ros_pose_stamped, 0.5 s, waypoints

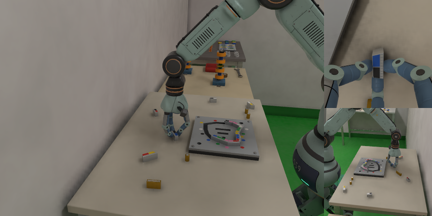R 485 -105 21, 0 0 -100, 96 -27 0, 14, tips 0 -15 146, 13 8 146, -13 7 145. Base. Camera 574 731 484, -5 -91 -40, -100 5 0
pose: {position: {x: 0.4851, y: -0.1054, z: 0.0214}, orientation: {x: -0.798, y: -0.602, z: 0.002, w: 0.001}}
gripper: {position: 0.0138}
thumb: {thumb_x: 0.0000, thumb_y: -0.0151, thumb_z: 0.1463}
index: {index_x: 0.0128, index_y: 0.0078, index_z: 0.1460}
middle: {middle_x: -0.0130, middle_y: 0.0069, middle_z: 0.1454}
base: {forward: 0.0000, left: 0.0000, turn_left: 0.000}

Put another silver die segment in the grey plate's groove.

pose: {position: {x: 0.4822, y: -0.1058, z: 0.0451}, orientation: {x: -0.800, y: -0.600, z: -0.001, w: 0.009}}
gripper: {position: 0.0005}
thumb: {thumb_x: 0.0000, thumb_y: -0.0051, thumb_z: 0.1413}
index: {index_x: 0.0023, index_y: 0.0006, index_z: 0.1394}
middle: {middle_x: -0.0018, middle_y: 0.0010, middle_z: 0.1393}
base: {forward: 0.0004, left: 0.0000, turn_left: 0.000}
